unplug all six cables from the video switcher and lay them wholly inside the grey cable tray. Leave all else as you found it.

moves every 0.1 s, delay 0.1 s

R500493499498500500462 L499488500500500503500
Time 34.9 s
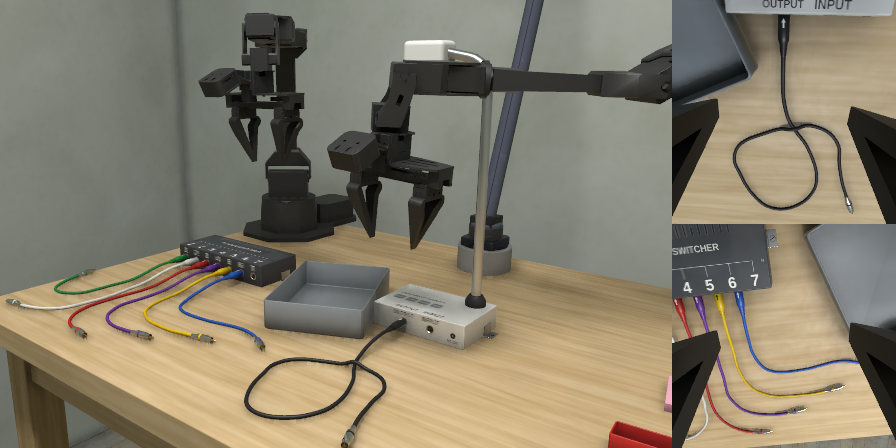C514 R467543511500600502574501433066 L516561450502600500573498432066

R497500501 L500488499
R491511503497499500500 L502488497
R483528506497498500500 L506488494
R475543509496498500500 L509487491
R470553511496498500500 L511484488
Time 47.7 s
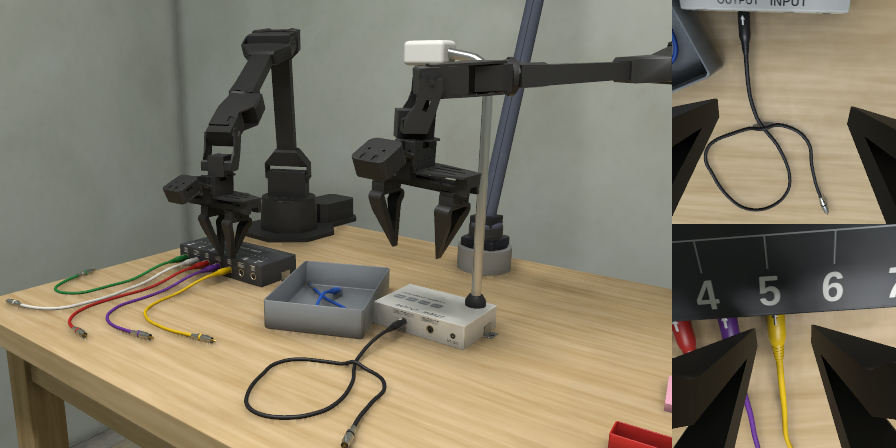C514 R448586521497600501577503436028 L523562444503600500573498432066

hold
hold
hold
hold
hold
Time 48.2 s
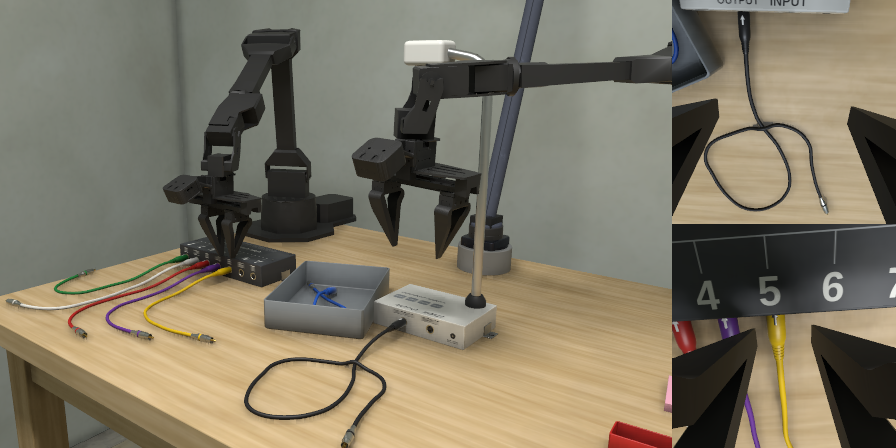C514 R448586521497600501577503436028 L523562444503600500573498432066

hold
hold
hold
hold
hold
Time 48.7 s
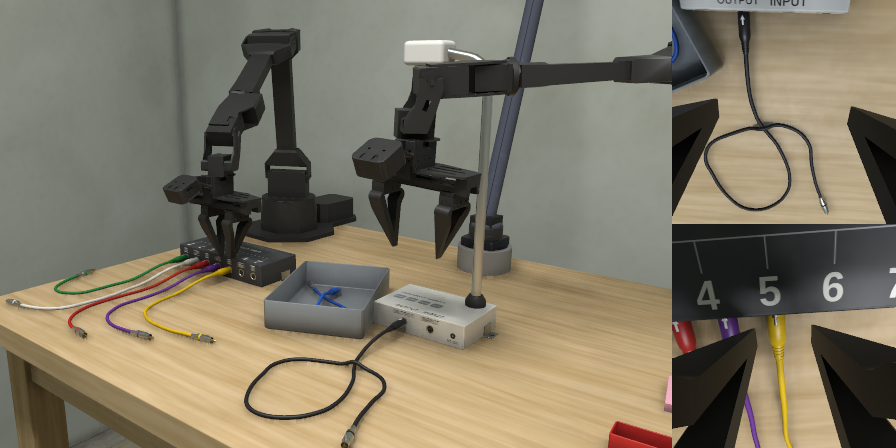C514 R448586521497600501577503436028 L523562444503600500573498432066

hold
hold
hold
hold
R494499498
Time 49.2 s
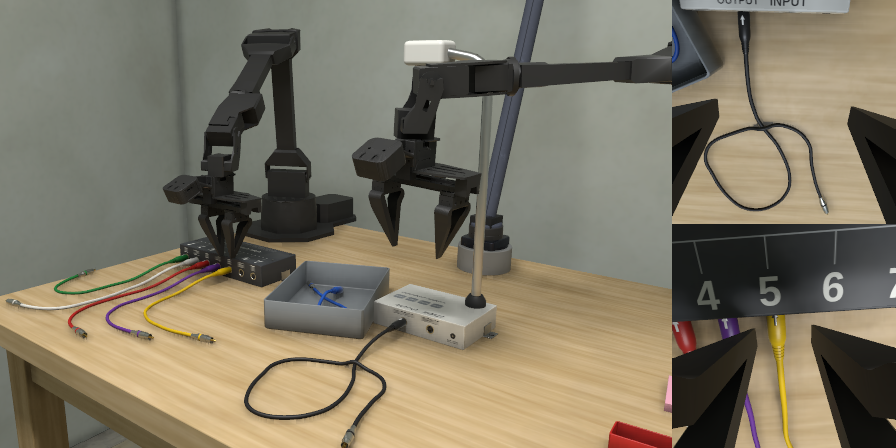C514 R448586521497600501577503436028 L523562444503600500573498432066

R491504498
R491512498
R492519499
R495519499
R496517499499500500472
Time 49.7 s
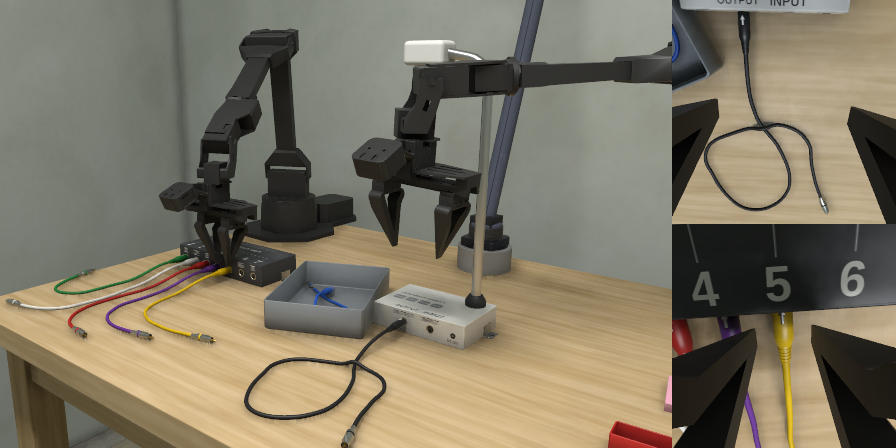C514 R446589521497600500577502436028 L523562444503600500573498432066

hold
R497505499
hold
hold
hold
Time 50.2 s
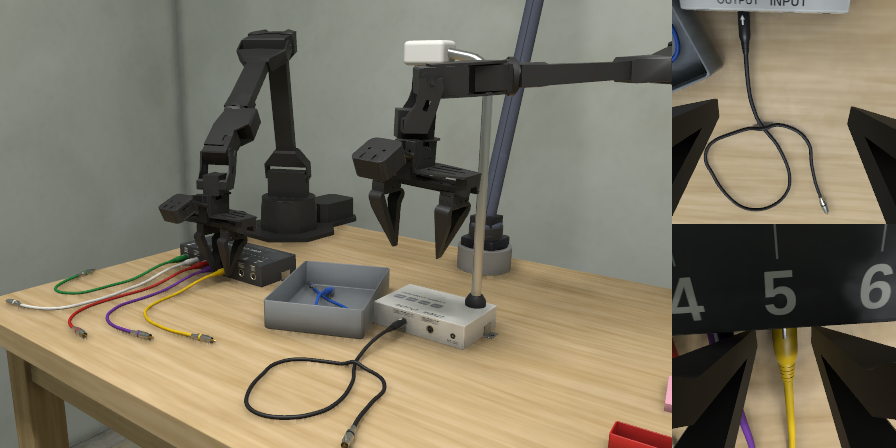C514 R445594520497600500577502437023 L523562444503600500573498432066

hold
hold
hold
hold
R495494493
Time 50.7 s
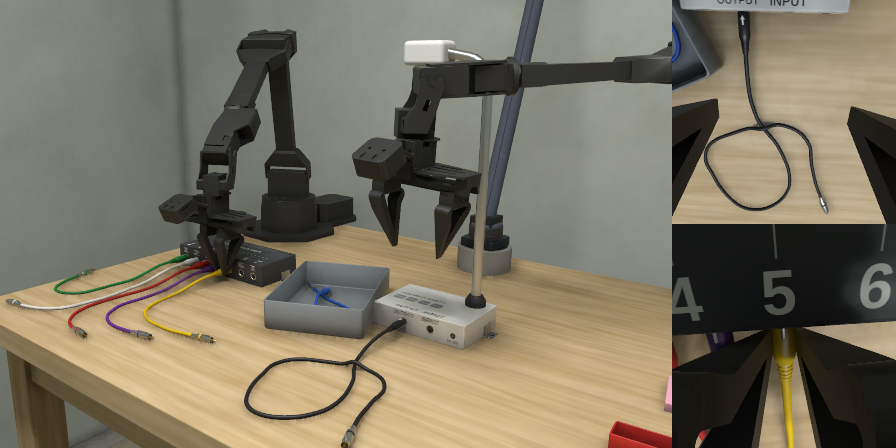C514 R446594520497600500577502437011 L523562444503600500573498432066

R492491487
R488490481
R483490476498500501500
R479487470
R478482469
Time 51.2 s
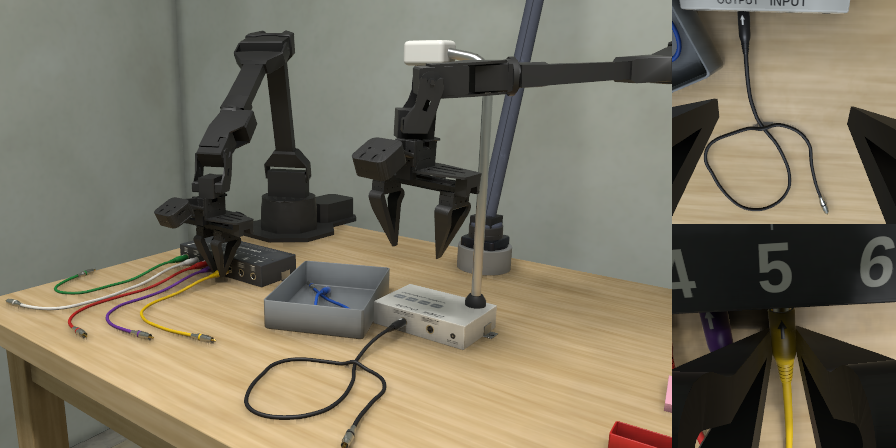C514 R444594518498600503578503437011 L523562444503600500573498432066

R485465475497498501500
R491444479498496501500
R502422485498494501500
R515405490496493501500
R535394495495491501500
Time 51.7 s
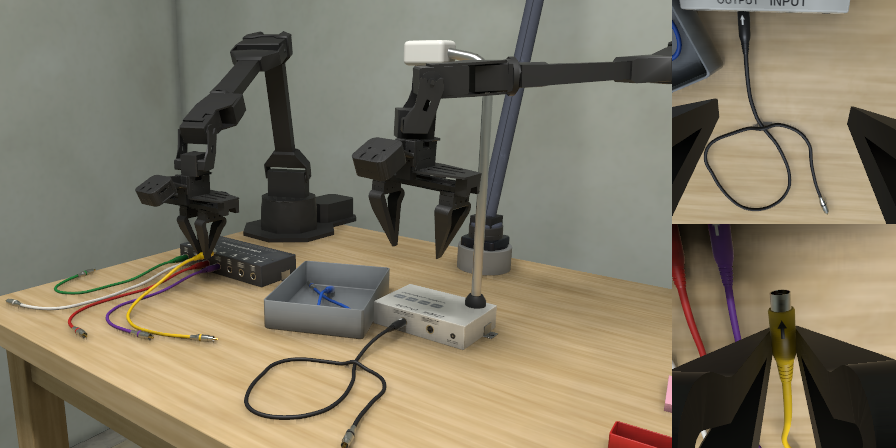C514 R440581511498600504579504439011 L523562444503600500573498432066

R556392501494488501500
R572394507494487501500
R581398511494487500500
R584406514494487500500
R582416515494488500500
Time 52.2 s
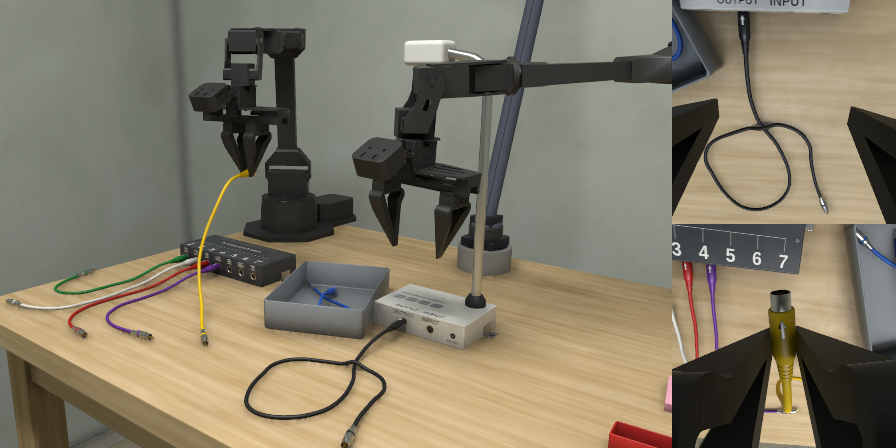C514 R462546513497600502587503452011 L523562444503600500573498432066

R574429515494490500500
R562441513494492500500
R545454510495494500500
R530466507
R517478504
